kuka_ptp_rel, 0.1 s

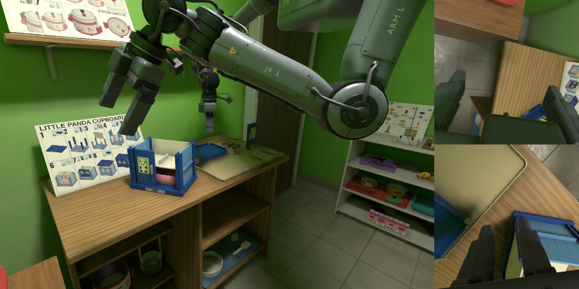R joints 38 74 -84 118 -55 -31 130, 254 -356 238, -1 0 -100, 12 99 0, 30. L joints 8 2 -21 114 20 -91 36, 524 128 410, 49 -11 -86, 47 -80 37, 94. Torso joints 753. Base. Camera 424 587 500, -20 -92 -33, -98 21 2

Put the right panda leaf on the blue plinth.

R: PTP_REL {A1 -2.28, A2 3.56, A3 -1.29, A4 1.91, A5 4.16, A6 -0.42, A7 -5.72}
